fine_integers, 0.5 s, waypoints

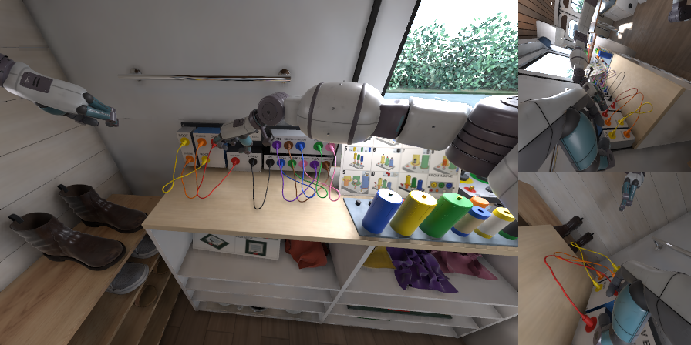R 867 100 131, 43 14 -89, 9 98 20, 22, tips 24 28 133, 25 88 135, 8 54 93. L 745 437 282, 65 -5 -76, 8 100 0, 13, tips 24 -35 133, 26 -82 135, 9 -54 93. Base. Head 0 35. Camera 263 0 454, 81 0 -58, 0 -100 0
86651,10005,13134,1781,26907,2461,2238,2368,2830,13279,2494,8821,13505,840,5395,9280,74539,43675,28171,981,24340,-331,1324,2405,-3452,13296,2573,-8234,13535,883,-5398,9258,0,0,0,-17,6194

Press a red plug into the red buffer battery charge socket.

85367,10115,16118,1781,26939,2451,2249,2372,2797,13281,2491,8836,13499,842,5395,9262,74554,43698,28124,980,24343,-327,1333,2469,-3474,13307,2562,-8183,13516,885,-5401,9230,0,5,1,-13,6196
